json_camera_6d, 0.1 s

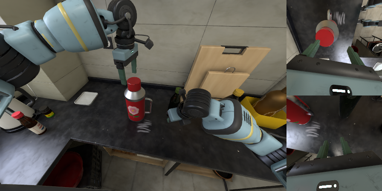R 153 120 482, -7 46 88, 98 -15 16, 38. L -62 -88 427, 1 73 69, -36 64 -68, 90. Base. Head 3 43. Camera 573, 0 -73 -68
{"right": {"position": [0.153, 0.120, 0.482], "rotation": [-0.207, -0.875, 0.439, 0.976, -0.151, 0.158], "gripper": 0.038}, "left": {"position": [-0.062, -0.088, 0.427], "rotation": [0.933, 0.245, -0.265, -0.361, 0.643, -0.675], "gripper": 0.090}, "base": [0.000, 0.000, 0.000], "head": [0.046, 0.752]}

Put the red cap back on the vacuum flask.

{"right": {"position": [0.153, 0.120, 0.482], "rotation": [-0.207, -0.875, 0.439, 0.976, -0.152, 0.157], "gripper": 0.038}, "left": {"position": [-0.075, -0.080, 0.389], "rotation": [0.933, 0.245, -0.265, -0.361, 0.641, -0.678], "gripper": 0.090}, "base": [0.000, 0.000, 0.000], "head": [0.044, 0.751]}
